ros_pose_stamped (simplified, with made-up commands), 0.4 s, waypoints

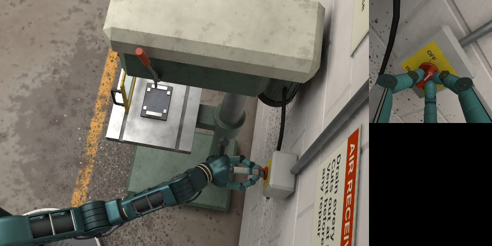R 648 539 1257, 88 43 -20, 47 -80 38, 5, tips 0 -20 153, 7 4 152, -4 2 146. Camera 595 87 2753, -13 31 -94, 89 46 3
pose: {position: {x: 0.6477, y: 0.5393, z: 1.2569}, orientation: {x: -0.706, y: -0.318, z: -0.633, w: 0.016}}
gripper: {position: 0.0049}
thumb: {thumb_x: 0.0000, thumb_y: -0.0196, thumb_z: 0.1532}
index: {index_x: 0.0072, index_y: 0.0041, index_z: 0.1523}
middle: {middle_x: -0.0038, middle_y: 0.0022, middle_z: 0.1459}

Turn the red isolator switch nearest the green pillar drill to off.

pose: {position: {x: 0.6440, y: 0.5440, z: 1.2540}, orientation: {x: -0.668, y: -0.416, z: -0.609, w: -0.103}}
gripper: {position: 0.0256}
thumb: {thumb_x: 0.0000, thumb_y: 0.0137, thumb_z: 0.1321}
index: {index_x: -0.0219, index_y: -0.0159, index_z: 0.1252}
middle: {middle_x: 0.0162, middle_y: -0.0138, middle_z: 0.1259}
